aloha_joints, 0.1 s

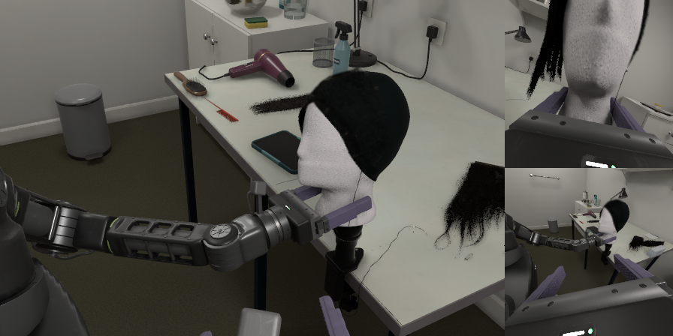R joints 1 -31 -32 143 35 64 48, 329 -187 334, 43 79 -44, 90 -33 29, 110. L joints 71 118 71 112 -49 -46 91, 685 146 172, 99 0 14, -1 -99 12, 92. Torso joints 541. Camera 173 -464 721, 38 75 -54, 89 -45 0
[1.246, 2.066, 1.236, 1.953, -0.856, -0.804, 1.595, 0.84, 0.020, -0.547, -0.564, 2.495, 0.604, 1.113, 0.844, 1.00, 0.541]

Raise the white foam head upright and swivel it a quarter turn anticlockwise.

[1.159, 2.059, 1.195, 1.923, -0.909, -0.986, 1.545, 0.76, 0.020, -0.546, -0.564, 2.494, 0.604, 1.113, 0.844, 1.00, 0.541]
